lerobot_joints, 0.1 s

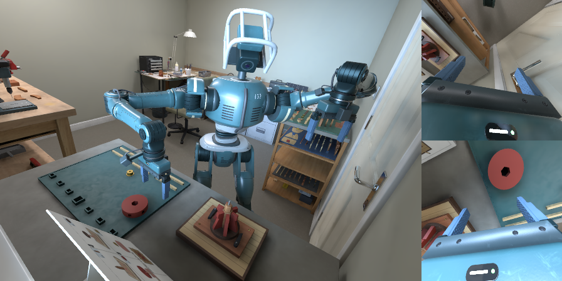R joints 85 72 -86 111 -91 90 86, 409 -346 109, 0 0 -100, -73 -68 0, 105. L joints 133 49 -106 105 -59 99 -125, 399 220 320, 0 0 -100, 0 100 0, 110. Torso joints 369. Base. Camera 943 -261 575, -88 15 -46, 11 99 10
{"right_j1.pos": 85.2, "right_j2.pos": 72.3, "right_j3.pos": -85.8, "right_j4.pos": 111.1, "right_j5.pos": -91.4, "right_j6.pos": 90.2, "right_j7.pos": 85.7, "right_grip.pos": 95, "left_j1.pos": 132.6, "left_j2.pos": 48.9, "left_j3.pos": -105.8, "left_j4.pos": 104.9, "left_j5.pos": -59.2, "left_j6.pos": 99.5, "left_j7.pos": -125.3, "left_grip.pos": 100, "t1.pos": 369.3, "forward.pos": 0.0, "left.pos": 0.0, "turn_left.pos": 0.0}

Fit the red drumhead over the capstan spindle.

{"right_j1.pos": 81.4, "right_j2.pos": 76.8, "right_j3.pos": -86.8, "right_j4.pos": 105.9, "right_j5.pos": -93.2, "right_j6.pos": 85.8, "right_j7.pos": 72.0, "right_grip.pos": 98, "left_j1.pos": 132.6, "left_j2.pos": 48.9, "left_j3.pos": -105.8, "left_j4.pos": 104.8, "left_j5.pos": -59.3, "left_j6.pos": 99.5, "left_j7.pos": -125.3, "left_grip.pos": 100, "t1.pos": 369.3, "forward.pos": 0.0, "left.pos": 0.0, "turn_left.pos": 0.0}
